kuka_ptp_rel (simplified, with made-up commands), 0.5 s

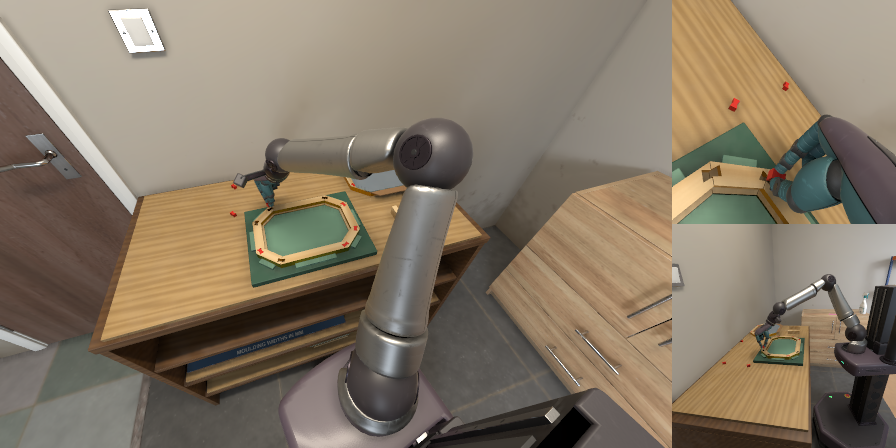R joints 45 36 58 94 -43 33 17, 620 7 83, 0 0 -100, 98 18 0, 0, tips 15 37 124, 16 54 126, 6 45 62, -10 43 56, -22 42 51. Torso joints 537. Base. Camera 12 114 603, 59 -34 -73, -49 -87 0

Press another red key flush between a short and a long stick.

PTP_REL {A1 -4.62, A2 -1.99, A3 -6.04, A4 1.43, A5 -2.66, A6 -3.06, A7 8.70}
GRIP(0.4)
